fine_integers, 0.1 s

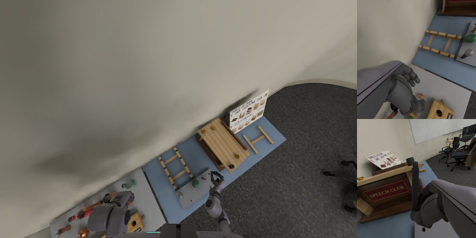R 192 -257 116, 73 21 -65, 21 -97 -8, 7, tips 15 36 123, 21 58 125, 5 58 125, -12 42 56, -28 40 51. L 40 263 304, -53 -3 -85, -85 -1 53, 42, tips 15 -19 124, 23 -75 126, 5 -75 125, -11 -40 66, -27 -37 59. Base. Head 0 67. Camera 218 0 1074, 39 0 -92, 0 -100 0
19156,-25749,11626,-27027,-2389,-12266,726,1509,3557,12337,2140,5799,12542,500,5768,12513,-1173,4242,5592,-2780,4043,5084,3997,26275,30413,19150,-18696,-5167,4190,1526,-1854,12421,2304,-7544,12579,500,-7545,12509,-1132,-4018,6594,-2700,-3738,5916,0,0,0,-3,11685

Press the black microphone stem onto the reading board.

20151,-26728,15369,-25450,751,-14307,0,1686,4922,11899,2039,4836,12171,500,4983,12143,-1163,4246,5583,-2749,4010,5103,4008,26275,30413,19153,-18701,-5168,4179,1516,-1870,12395,2298,-7568,12591,500,-7602,12573,-1137,-4018,6585,-2703,-3736,5925,5,-18,1,15,11686
